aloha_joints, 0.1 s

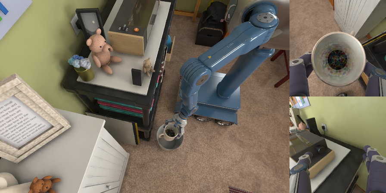R joints 154 36 101 68 -36 -31, 667 -239 1121, 67 66 -33, 68 -73 -7, 126, tips 0 -75 146, 12 74 147, -12 74 147. L joints 80 44 94 5 45 106, 327 572 566, 28 50 -82, 88 -48 1, 82, tips 0 51 146, 12 -48 146, -12 -48 146. Torso joints 685. Camera 416 863 1628, 12 -42 -90, -97 -24 -2
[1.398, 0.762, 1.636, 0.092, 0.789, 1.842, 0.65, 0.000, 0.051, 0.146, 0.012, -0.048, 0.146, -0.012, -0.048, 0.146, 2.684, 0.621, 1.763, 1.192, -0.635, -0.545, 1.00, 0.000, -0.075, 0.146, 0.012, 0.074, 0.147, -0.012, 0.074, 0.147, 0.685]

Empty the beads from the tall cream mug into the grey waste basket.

[1.420, 0.778, 1.656, 0.092, 0.796, 1.820, 0.53, 0.000, 0.017, 0.141, 0.012, -0.021, 0.144, -0.012, -0.020, 0.143, 2.731, 0.607, 1.744, 1.130, -0.637, -0.443, 1.00, 0.000, -0.075, 0.146, 0.012, 0.074, 0.147, -0.012, 0.074, 0.147, 0.660]
